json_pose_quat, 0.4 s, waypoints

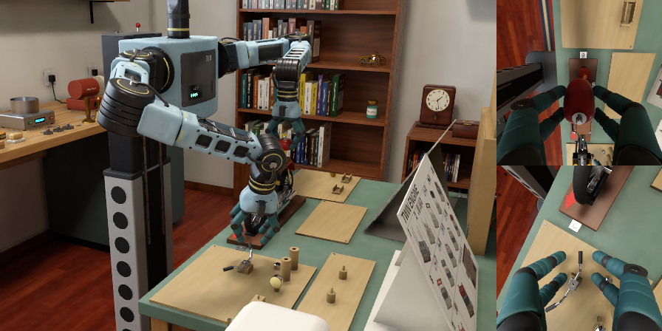R 390 -264 877, -22 19 -96, 86 50 -10, 36, tips 18 -26 131, 19 26 131, -19 26 131, -19 -26 131. L 325 132 996, 0 1 -100, 100 1 0, 35, tips 19 26 130, 19 -26 130, -19 -26 131, -19 26 130. Base. Camera 803 -1242 1370, -38 88 -29, 91 40 2
{"right": {"position": [0.390, -0.264, 0.877], "rotation": [0.146, -0.499, -0.854, -0.025], "gripper": 0.036, "thumb": [0.018, -0.026, 0.131], "index": [0.019, 0.026, 0.131], "middle": [-0.019, 0.026, 0.131], "ring": [-0.019, -0.026, 0.131]}, "left": {"position": [0.325, 0.132, 0.996], "rotation": [0.004, -0.702, -0.712, -0.003], "gripper": 0.035, "thumb": [0.019, 0.026, 0.130], "index": [0.019, -0.026, 0.130], "middle": [-0.019, -0.026, 0.131], "ring": [-0.019, 0.026, 0.130]}, "base": [0.000, 0.000, 0.000]}

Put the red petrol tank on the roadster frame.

{"left": {"position": [0.336, 0.000, 1.003], "rotation": [0.001, -0.705, -0.709, 0.003], "gripper": 0.020, "thumb": [0.019, 0.014, 0.127], "index": [0.019, -0.008, 0.125], "middle": [-0.019, -0.007, 0.125], "ring": [-0.019, 0.008, 0.125]}}
